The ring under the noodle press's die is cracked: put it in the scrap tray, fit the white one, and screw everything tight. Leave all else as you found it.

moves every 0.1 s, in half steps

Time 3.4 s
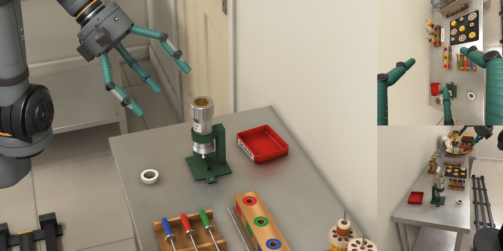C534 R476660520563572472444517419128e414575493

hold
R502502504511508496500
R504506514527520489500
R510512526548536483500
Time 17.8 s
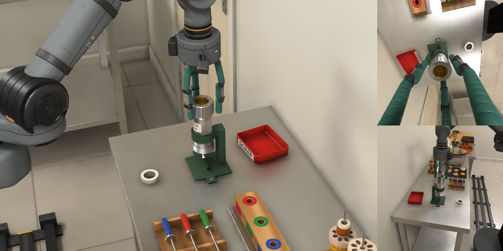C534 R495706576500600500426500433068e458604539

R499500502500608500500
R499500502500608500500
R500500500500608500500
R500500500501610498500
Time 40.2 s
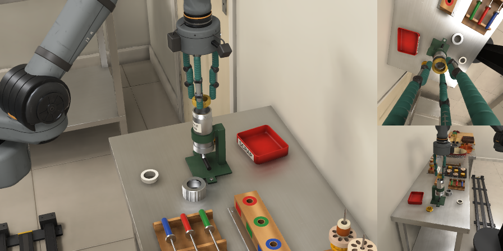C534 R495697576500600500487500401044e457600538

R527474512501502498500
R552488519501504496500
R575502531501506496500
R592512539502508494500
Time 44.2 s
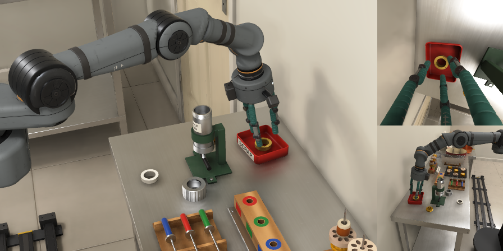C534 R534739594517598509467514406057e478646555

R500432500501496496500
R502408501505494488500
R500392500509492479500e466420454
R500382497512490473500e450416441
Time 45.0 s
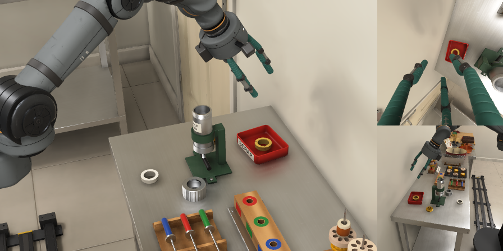C534 R527695591548584525487534407070e457612535

R410464465510492475500e402452437
R400482467509492479500e401462444
R398492470506492484500e399478450
R397500467500492490500
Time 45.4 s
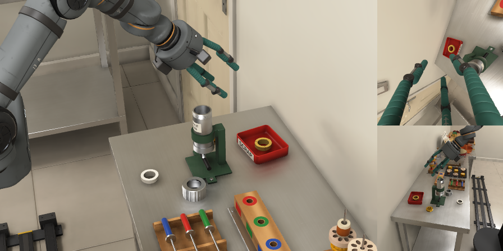C534 R505691583559574533499541409070e434604521

R397500464498492496500
R398504463496492502500e432462472
R398508463492494509500e457448480
R401516463486494517500e479444485
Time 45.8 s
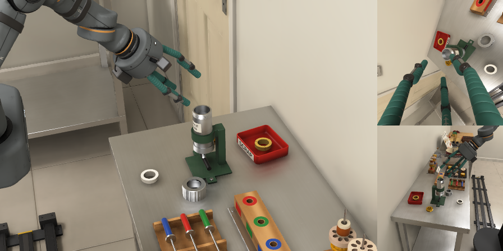C534 R482691575555576533504537407070e417597515

R402528461481492523500
R411552463479492529500
R425580469475494534500
R451606481472492537500
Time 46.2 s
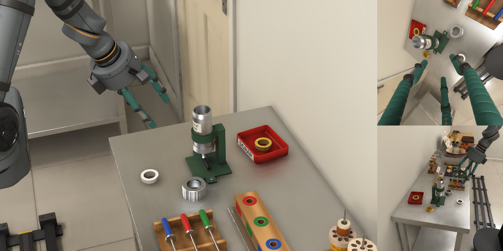C534 R463704568536591523504523403070e419590516

R476618491471492538500
R488606495475494534500e597536611
R493586499480494528500
R493574496481494526500
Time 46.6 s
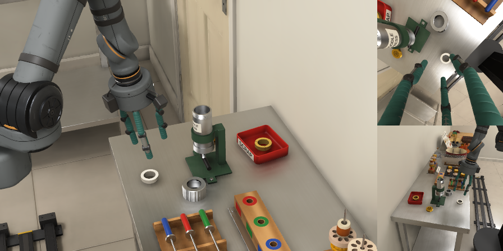C534 R461726567512599508506507400070e440597539

R496568499484494523500e573542591
R499564502486496520500e552550556
R498544499
R498524499500500503500
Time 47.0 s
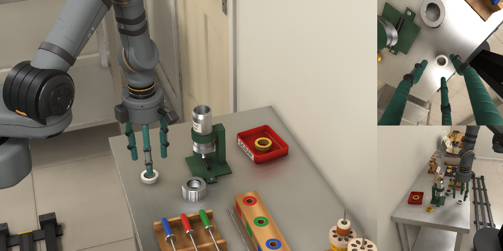C534 R460738566500600500508500400071e452606554

R500510500
R502504501500500500500
R502502501
hold
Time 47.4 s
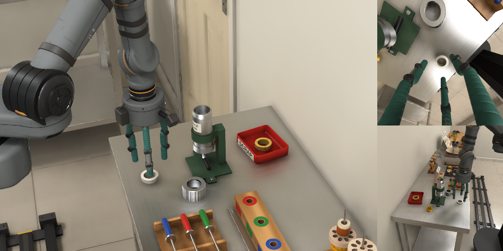C534 R461739567500600500507500400070e453607554

hold
R498518496
R497536495
R498538496
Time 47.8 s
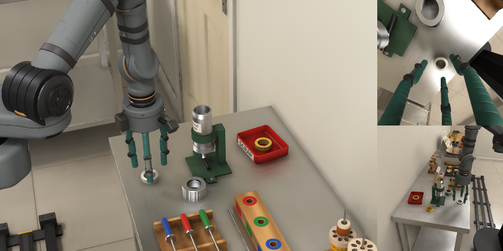C534 R460744566500600500507500400070e454611556

R500532497500500500466
R500520500
hold
hold
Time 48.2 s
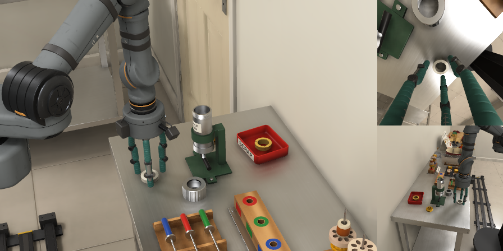C534 R460747566500600500507500400055e455615558

R498500499
hold
hold
hold
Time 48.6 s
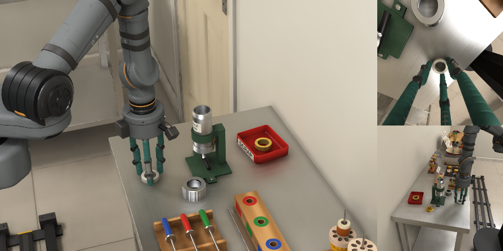C534 R460747566500600500507500400045e455615557

hold
R500482500
R500458500e483466470
R500430500
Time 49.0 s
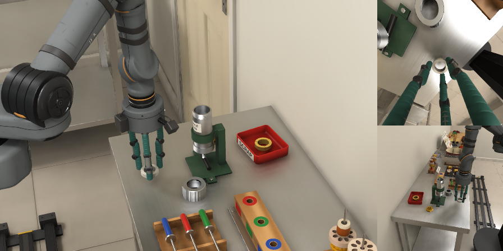C534 R460743566500600500507500400044e453611555

R500408500
R500396500500500500500
R500394500
R504392501
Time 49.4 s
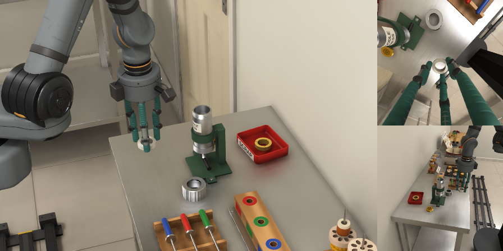C534 R460718566501600501508501400044e445594543

R513394503
R535406511
R559422520
R584446527
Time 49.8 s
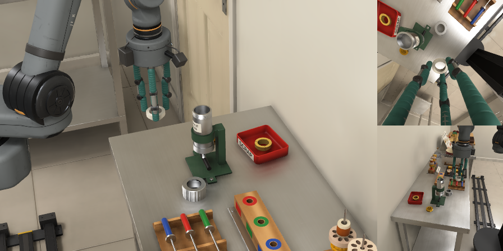C534 R469698569500600500507500400044e441585534

R598470532
R600486530
R592496529
R573512524
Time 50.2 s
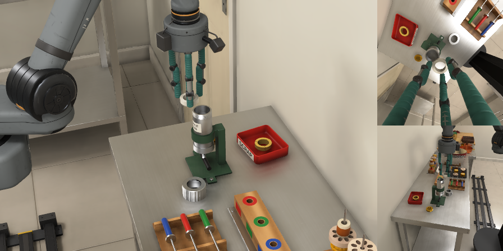C534 R490696575499600500508500400044e452591539

R553524515
R528528510
R510524503
R500514500
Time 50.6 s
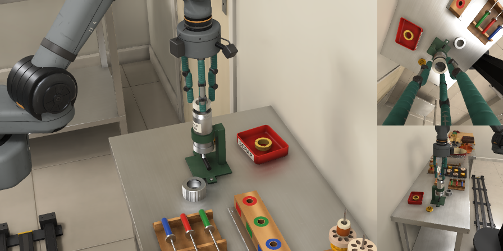C534 R495701577500600500507500400044e457596543

hold
hold
hold
hold
R502504501
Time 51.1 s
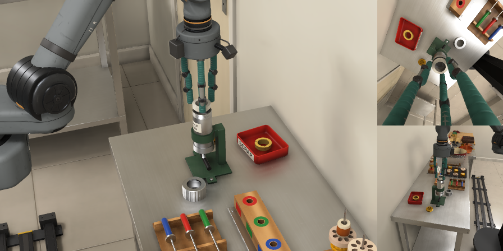C534 R495701577500600500507500400044e457596543

R502506501
R502508501
R500508500
R498508499
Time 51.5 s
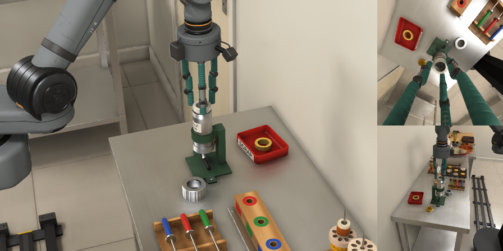C534 R495703577500600500508500400044e458597543

R498508499
R500506500
hold
hold
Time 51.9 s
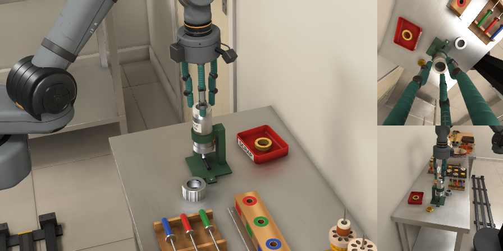C534 R495704577500600500507500400044e458597544

R500502500500500500518
hold
hold
hold
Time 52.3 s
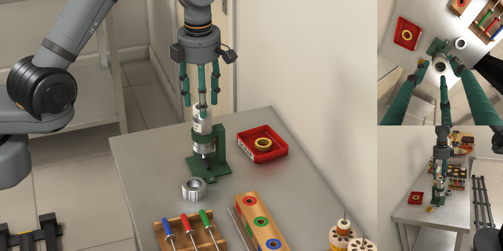C534 R495704577500600500508500400063e458598544

hold
hold
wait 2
R500486500
R502472504
